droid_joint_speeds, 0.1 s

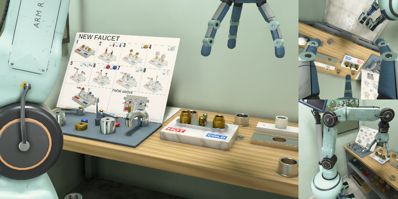R joints 38 -1 87 7 86 -128, 329 -229 292, 0 0 -100, 0 100 0, 142, tips 0 -82 147, 71 41 147, -71 41 147. Torso joints 190. Base. Camera -411 -476 387, 82 51 -26, 53 -85 1

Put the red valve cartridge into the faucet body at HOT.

[-0.11, -0.10, 0.10, -0.02, -0.02, 0.11, 0.00, 0.000, 0.050, 0.000, -0.050, -0.030, 0.000, 0.050, -0.030, 0.000, 0.000, 0.000, 0.000, 0.00]
